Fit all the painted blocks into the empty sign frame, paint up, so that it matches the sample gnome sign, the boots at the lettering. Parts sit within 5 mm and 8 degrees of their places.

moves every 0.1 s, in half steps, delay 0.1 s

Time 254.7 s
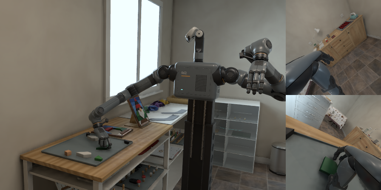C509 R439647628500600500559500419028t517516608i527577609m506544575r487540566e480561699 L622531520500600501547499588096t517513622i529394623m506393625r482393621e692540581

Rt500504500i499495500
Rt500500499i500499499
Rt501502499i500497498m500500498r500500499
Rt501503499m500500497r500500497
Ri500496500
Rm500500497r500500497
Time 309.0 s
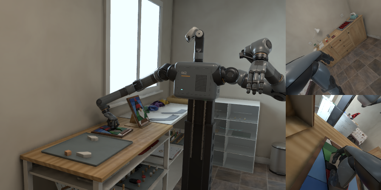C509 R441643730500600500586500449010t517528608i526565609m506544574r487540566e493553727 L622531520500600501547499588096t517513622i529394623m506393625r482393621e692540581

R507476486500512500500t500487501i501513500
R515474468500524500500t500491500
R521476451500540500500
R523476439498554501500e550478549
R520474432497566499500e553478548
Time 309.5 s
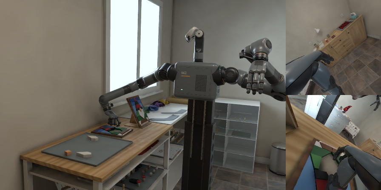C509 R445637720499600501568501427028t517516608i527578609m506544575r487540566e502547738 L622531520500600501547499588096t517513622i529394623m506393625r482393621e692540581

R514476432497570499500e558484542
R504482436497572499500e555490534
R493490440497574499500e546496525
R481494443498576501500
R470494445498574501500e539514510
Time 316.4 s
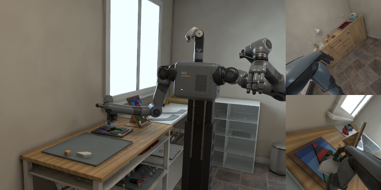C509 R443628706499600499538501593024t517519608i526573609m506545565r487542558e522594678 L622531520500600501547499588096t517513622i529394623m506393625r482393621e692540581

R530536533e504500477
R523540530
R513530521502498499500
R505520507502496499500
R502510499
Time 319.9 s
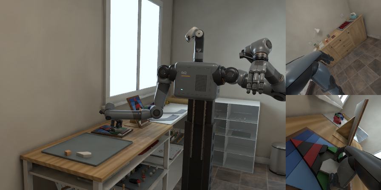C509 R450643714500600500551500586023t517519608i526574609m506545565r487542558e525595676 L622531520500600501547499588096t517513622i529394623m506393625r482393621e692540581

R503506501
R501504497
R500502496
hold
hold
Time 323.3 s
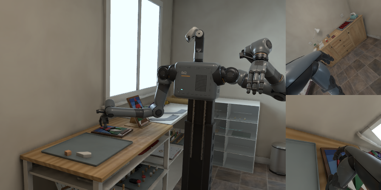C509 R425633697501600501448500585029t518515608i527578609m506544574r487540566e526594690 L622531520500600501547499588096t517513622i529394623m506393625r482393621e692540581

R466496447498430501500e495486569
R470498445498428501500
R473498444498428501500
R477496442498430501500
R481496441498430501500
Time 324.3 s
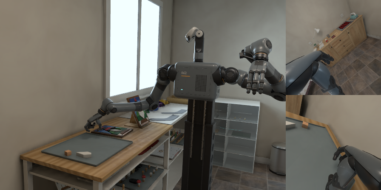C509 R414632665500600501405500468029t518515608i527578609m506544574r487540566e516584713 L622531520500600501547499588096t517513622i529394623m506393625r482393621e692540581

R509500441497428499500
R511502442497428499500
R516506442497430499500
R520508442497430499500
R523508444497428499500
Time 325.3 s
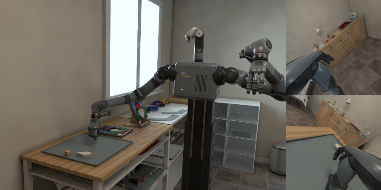C509 R424636637500600500498500400029t518515608i527578609m506544574r487540566e493570710 L622531520500600501547499588096t517513622i529394623m506393625r482393621e692540581

R509508490500484500500
R505506496499492498500
R502504499
R500502500500500500500
R500500500
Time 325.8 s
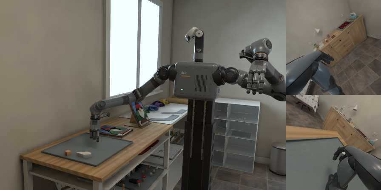C509 R426637635500600500506500400029t518515608i527578609m506544574r487540566e492570708 L622531520500600501547499588096t517513622i529394623m506393625r482393621e692540581

hold
B504500500
B515500501
B530500504
B543500509
B551501513
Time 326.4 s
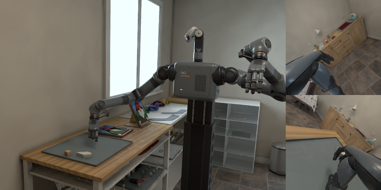C509 R422636630500600500505500400029t518515608i527578609m506544574r487540566e487570698 L618530513500600500548500588096t517513622i529394623m506393625r482393621e686540570

B556501512
B553501510
B546501508
B535501506
B521501504
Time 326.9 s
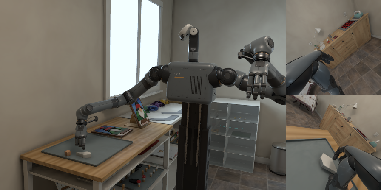C509 R409637598500600501508501400029t518515608i527578609m506544574r487540566e473570671 L609532487500600501545499589096t517513622i529394623m506393625r482393621e676540549

hold
hold
hold
hold
hold
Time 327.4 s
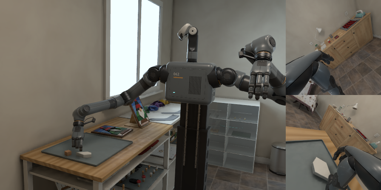C509 R409637595500600500509500400029t518515608i527578609m506544574r487540566e472570669 L609531486500600501544499590096t517513622i529394623m506393625r482393621e676540549

hold
R499500498
hold
hold
hold
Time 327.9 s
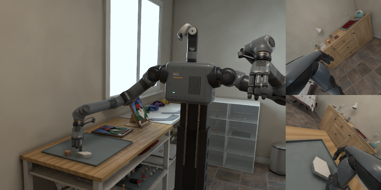C509 R408637595500600500509500400029t518515608i527578609m506544574r487540566e472570670 L608531485500600501545499589096t517513622i529394623m506393625r482393621e676540548

R498498505 B500500500
R497496510500502500500
R496498518500504500500
R496498525500504500500
R497500520
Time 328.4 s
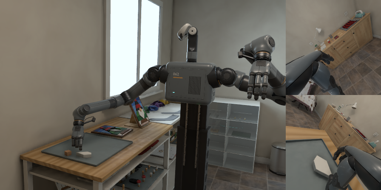C509 R408637598500600500507500400029t518515608i527578609m506544574r487540566e473570672 L608531485500600501545499589096t517513622i529394623m506393625r482393621e676540548

R498502511500502500500
hold
R498502501
hold
hold
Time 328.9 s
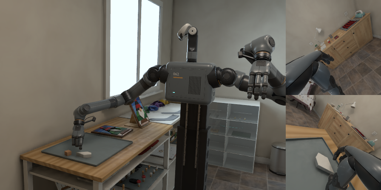C509 R407637600500600500505500400029t518515608i527578609m506544574r487540566e473570673 L608531485500600501545499589096t517513622i529394623m506393625r482393621e676540548

hold
R507502495
R514508491
R524516485
R531522480
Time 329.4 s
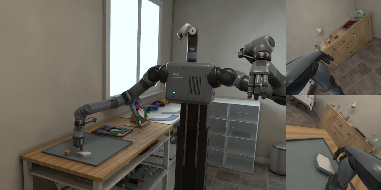C509 R410639598500600500506500400029t518515608i527578609m506544574r487540566e475571673 L608531485500600501545499589096t517513622i529394623m506393625r482393621e676540548

R525528482
R517530489
R508524493
R501514497
R500506500
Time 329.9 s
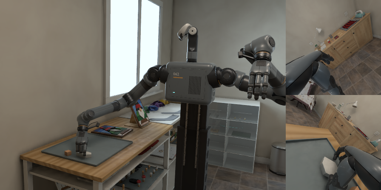C509 R414645595500600500505500400029t518515608i527578609m506544574r487540566e477573671 L608531485500600501545499589096t517513622i529394623m506393625r482393621e676540548

hold
hold
Rt500503500i500498500
Rt500505500i500496500
Ri500495500
Rt500504500i500495500
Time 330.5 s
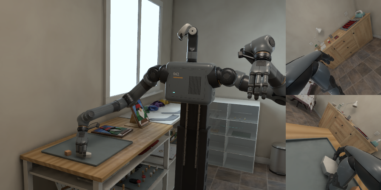C509 R414645596500600500505500400024t518518608i527575609m506544574r487540566e477573671 L608531485500600501545499589096t517513622i529394623m506393625r482393621e676540548

Rt500500499i500498499
Rt500503499i500497498m500500497r500500498
Rr500500497
Rt500504499i500496499m500500497
Rm500500497r500500497
Rm500500497r500500497
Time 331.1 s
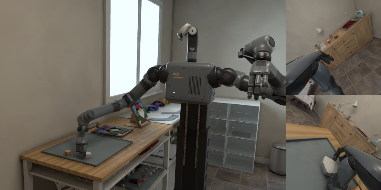C509 R414645596500600500505500400024t517519607i526574609m506544571r487540564e477573671 L608531485500600501545499589096t517513622i529394623m506393625r482393621e676540548

Rm500500497
R500498500m500500497r500500497
R500490500498500501500
R499476503
R498458507500504500500m500501498r500501499
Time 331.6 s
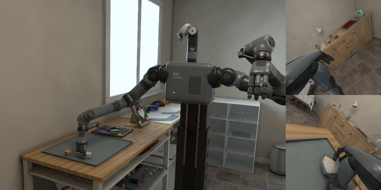C509 R414644596500600500505500400023t517519607i526574609m506544567r487540559e477573673 L608531485500600501545499589096t517513622i529394623m506393625r482393621e676540548

R497446516500510500500
R487458541500530500500
R481478569500552500500
R478486585499562498500
R480488590497566499500
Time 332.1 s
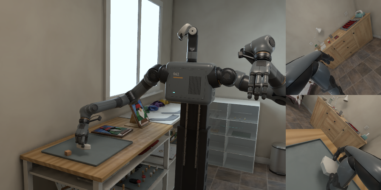C509 R411634607500600500477500403024t517519607i526574609m506545565r487541559e485570685 L608531485500600501545499589096t517513622i529394623m506393625r482393621e676540548

R484490591500566500500
R488488590500566500500e574518526
R492488588500566500500
R497492591500568500500
R501496591500568500500
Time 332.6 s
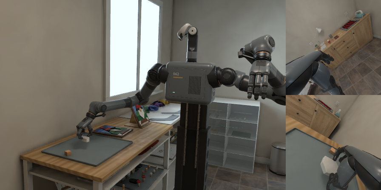C509 R407630632500600499423499436024t517519607i526574609m506545565r487541559e504575692 L608531485500600501545499589096t517513622i529394623m506393625r482393621e676540548

R506500592502566499500
R510502590502566499500
R513504589502568499500
R516504586502568499500
R521504586502568499500e540518477
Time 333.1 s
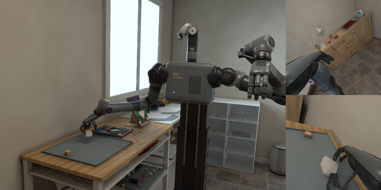C509 R410630658499600499400499495024t517519607i526574609m506545565r487541559e521583686 L608531485500600501545499589096t517513622i529394623m506393625r482393621e676540548

R525504587501566497500e527498505
R529504585501566497500e518482525
R534504586501568497500e516482522
R537504582500568500500e513486517
R542504578500568500500e511486517
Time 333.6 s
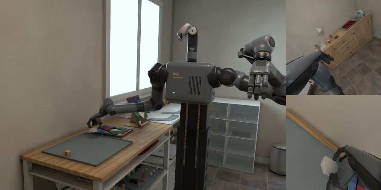C509 R418630682499600499417500556024t517519607i526574609m506545565r487541559e527580689 L608531485500600501545499589096t517513622i529394623m506393625r482393621e676540548

R545502577501568497500e506488517
R547504575501568497500e502486516
R551508575499570498500e503496503
R554512572499568498500t502503500r500501499e505510485
R556516567499566498500e504518477
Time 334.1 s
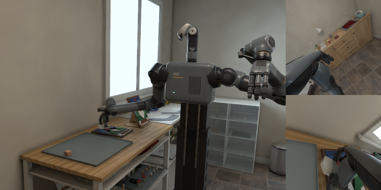C509 R431631703498600499469500595024t517519607i526574609m506545565r487541559e530578691 L608531485500600501545499589096t517513622i529394623m506393625r482393621e676540548

R559516563500568496500e502520476
R563516560500568496500t501505499i500496499e497520475
R560514553499564498500e498516477
R555514546499556498500
R545514537499546498500
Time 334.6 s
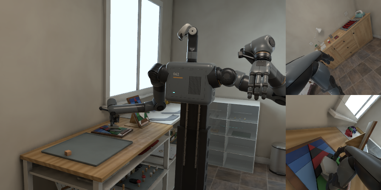C509 R447634720499600500529501596024t518519608i526573609m506545565r487542558e530582685 L608531485500600501545499589096t517513622i529394623m506393625r482393621e676540548

R535514526499534498500
R522512513499520498500
R511512507499510498500
hold
hold
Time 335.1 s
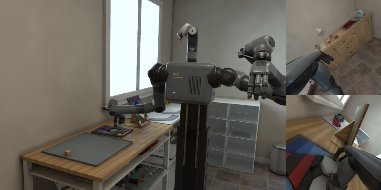C509 R455638725500600499551501586024t518519608i526573609m506545565r487542558e530584683 L608531485500600501545499589096t517513622i529394623m506393625r482393621e676540548

R499500498502500499500
hold
hold
hold
hold
R499496503500498500500
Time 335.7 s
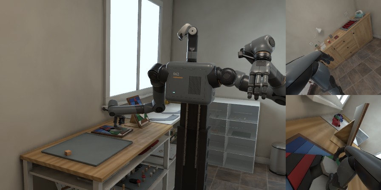C509 R454638724500600500551500586024t518519608i526573609m506545565r487542558e529584683 L608531485500600501545499589096t517513622i529394623m506393625r482393621e676540548

R499498503
R498502501
R499506498
R500506500
R500508500
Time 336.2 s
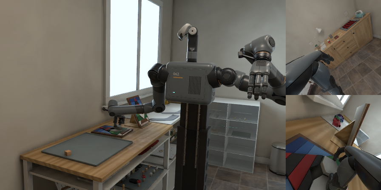C509 R454638725500600500550500587024t518519608i526573609m506545565r487542558e529584683 L608531485500600501545499589096t517513622i529394623m506393625r482393621e676540548

R500506500
R500504500
R499502498
R499502498
R500504500
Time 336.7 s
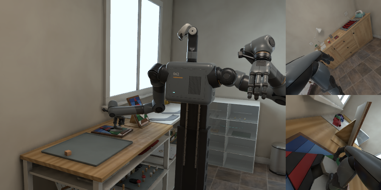C509 R454640724500600500550500587024t518519608i526573609m506545565r487542558e529584683 L608531485500600501545499589096t517513622i529394623m506393625r482393621e676540548

R500506500t500505499
R500506500
R500506500
hold
R500504500
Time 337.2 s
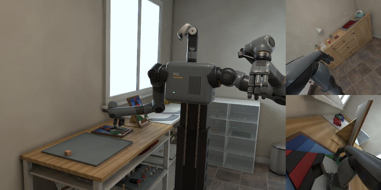C509 R454641724500600500550500587023t517519608i526573609m506545565r487542558e529584682 L608531485500600501545499589096t517513622i529394623m506393625r482393621e676540548

R500508500
R501508502
hold
R503502501
R505502502
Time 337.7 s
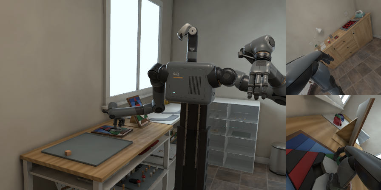C509 R454643725500600500550500587023t517519608i526573609m506545565r487542558e529585682 L608531485500600501545499589096t517513622i529394623m506393625r482393621e676540548

R507502502
R504502501
R503502501500500500500
hold
hold
hold
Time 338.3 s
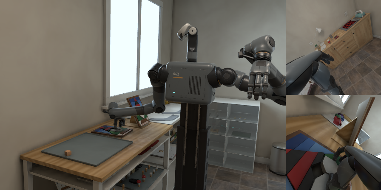C509 R455643725500600500550500587024t518519608i526573609m506545565r487542558e529585682 L608531485500600501545499589096t517513622i529394623m506393625r482393621e676540548

Rt500502499i500498500
Rt500501500i500499500
Rt500499500i500501500
Rt500498500i500502499
Rt500497500i500503499
Ri500502500
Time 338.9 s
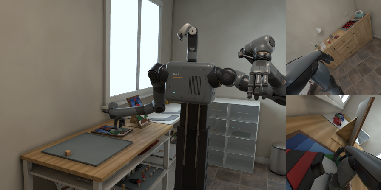C509 R455643725500600500550500587026t518517607i527575608m506545565r487542558e530585682 L608531485500600501545499589096t517513622i529394623m506393625r482393621e676540548

hold
hold
Rt500498501
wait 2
R498492494500498500500
R493482488500496500500
R482478468500490500500t499500500m500499503r500499503e499498503
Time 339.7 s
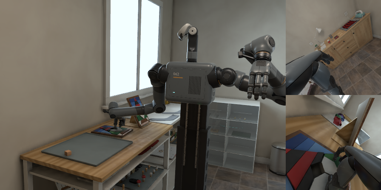C509 R454641724500600500549501587029t518515608i527576609m506545565r487542558e530585682 L608531485500600501545499589096t517513622i529394623m506393625r482393621e676540548

R471480445500484500500t499501499m500500505r500499505e493502498
R462478420502476499500m500499507r500499505e488506491
R453478402500470500500m500500506r500499505e483510489
R448476393500466500500m500500504r500499504e476510487
R446476392500466500500m500500503e470510488
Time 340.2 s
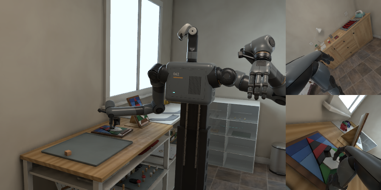C509 R443635701500600500526500596028t517516608i527576609m506544573r487540565e527586680 L608531485500600501545499589096t517513622i529394623m506393625r482393621e676540548

R445482390500464500500r500500502e465508485
R445490390498462501500e460508483
R442494389498462501500e454508480
R442494394500462500500e447506479
R441494392500464500500e444504476
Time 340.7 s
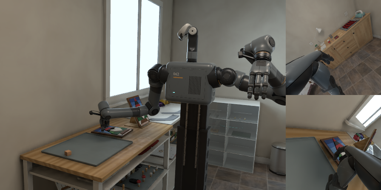C509 R427632671500600500491500600028t517516608i527576609m506544575r487540567e514588675 L608531485500600501545499589096t517513622i529394623m506393625r482393621e676540548

R441494392498464501500e442504470
R441494392498466501500e441502466
R441496392500468500500e439500461
R443500391500468500500e440498454
R443506387498470501500e443496449
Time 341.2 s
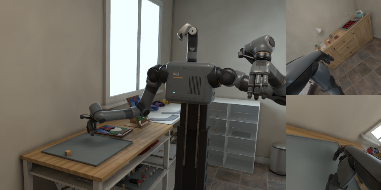C509 R411631641501600501460500592028t517516608i527576609m506544575r487540567e497589665 L608531485500600501545499589096t517513622i529394623m506393625r482393621e676540548

R448510387499472503500e445494443
R452510388499472503500e450490439
R458508396498476501500e456488439
R465508404498480501500e462488442
R474508422498484501500
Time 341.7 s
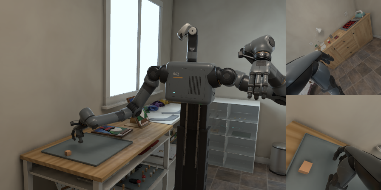C509 R399633614500600501441500580028t517516608i527576609m506544575r487540567e486586651 L608531485500600501545499589096t517513622i529394623m506393625r482393621e676540548

R481510441498488501500
R489510464498492501500
R495508481
R498504494498498501500
R500502500
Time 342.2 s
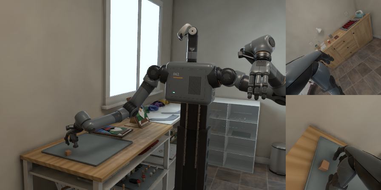C509 R395636602500600500434500575028t517516608i527576609m506544575r487540567e480584641 L608531485500600501545499589096t517513622i529394623m506393625r482393621e676540548

hold
hold
hold
R496504500t500505500i500495500
R489510500
R481516501i500495500
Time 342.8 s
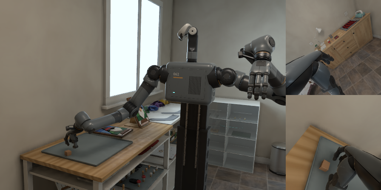C509 R394637602500600499434501575023t517519608i526573609m506544575r487540567e480584641 L608531485500600501545499589096t517513622i529394623m506393625r482393621e676540548

R475524501503500501500t500503500i500497500
R478528499
R489528500500500500500t500498500
R496520501t500501499i500497499m500500498r500500498
R501514502t500499500i500499500m500501500r500500501
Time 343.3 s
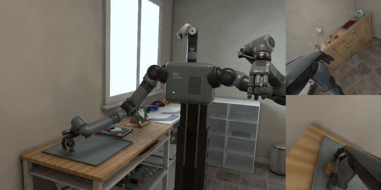C509 R390644602500600500434500575020t517520607i526570609m506544575r487540566e478582637 L608531485500600501545499589096t517513622i529394623m506393625r482393621e676540548

Rt500502500i500498500m500500499r500500499
Ri500502501m500500501r500500501
hold
hold
Rt500502500i500497500
Rt500505500i500495500
